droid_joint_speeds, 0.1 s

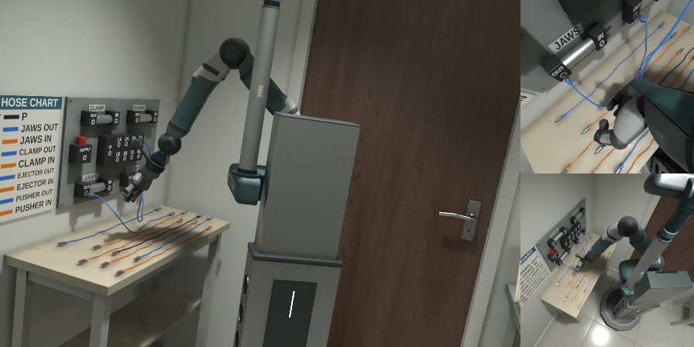R joints -76 39 119 -4 99, 155 525 154, -47 56 -68, 80 -4 -60, 12, tips 17 28 106, 17 66 108, 6 43 74. Torso joints 746. Base. Camera -1550 427 602, 97 -19 -18, -17 -97 15

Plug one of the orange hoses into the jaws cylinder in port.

[-0.08, -0.03, 0.41, -0.63, -0.60, 0.87, 0.000, 0.000, 0.000, 0.000, 0.000, 0.000, 0.000, 0.000, 0.000, 0.000, 0.000, 0.000, 0.00]
